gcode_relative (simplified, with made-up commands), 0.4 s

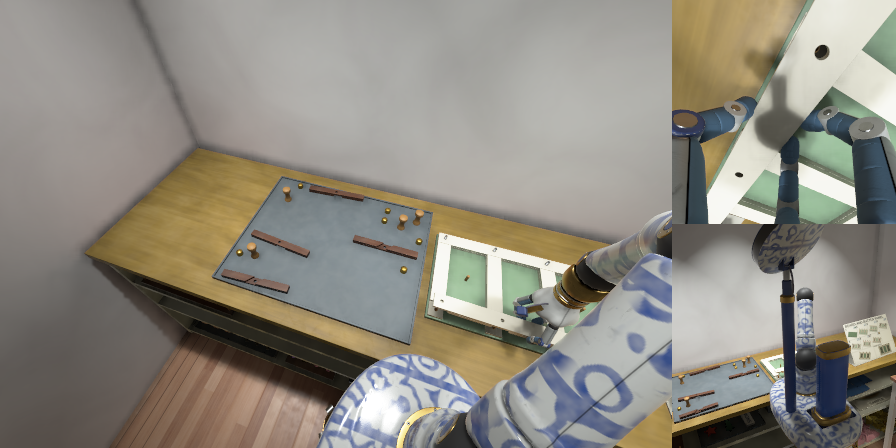R 404 -200 66, -6 0 -100, 100 1 -6, 36, tips 0 -35 146, 15 15 143, -15 15 143. Base. Camera 12 176 772, 60 21 -78, 33 -94 0

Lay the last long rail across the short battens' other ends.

G91 G1 X0.1 Y-0.2 Z-4.7 A-0.5 B-0.2 C0.0 S20.9
